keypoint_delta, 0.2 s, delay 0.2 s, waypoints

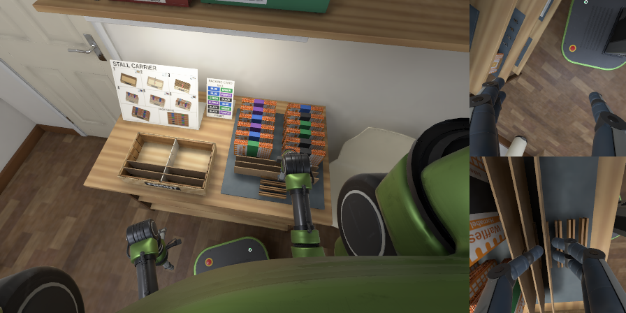R 205 817 350, 0 100 0, -16 0 -99, 14, tips 0 -16 145, 12 15 146, -12 15 146. L -278 918 60, -6 98 16, 35 17 -92, 126, tips 0 75 145, 12 -74 147, -12 -74 147. Base. Head -15 62. Camera 904, 0 88 47, 100 0 0

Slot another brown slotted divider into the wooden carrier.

R500509501499501494501501503t500501500i500500500m500500500 L499501500500500501500498500 B500500500 E501500
